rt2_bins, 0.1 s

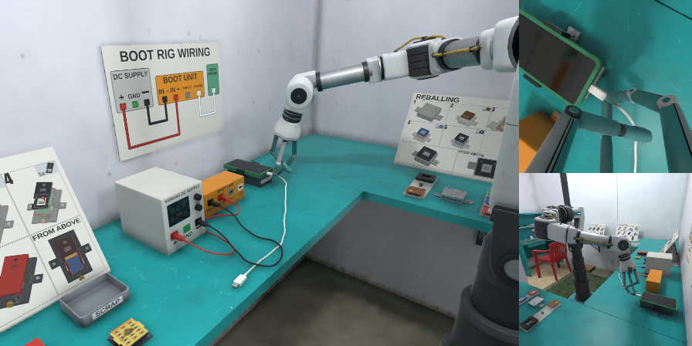R 681 -275 53, 30 2 -95, -95 -6 -30, 32, tips 0 53 155, 5 5 196, -5 5 196. Base. Camera 24 574 487, 60 -71 -38, -76 -65 -1

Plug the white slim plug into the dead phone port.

0 127 128 127 128 128 128 202 128 128 128 128 128 128 128 128 128 128 128 128
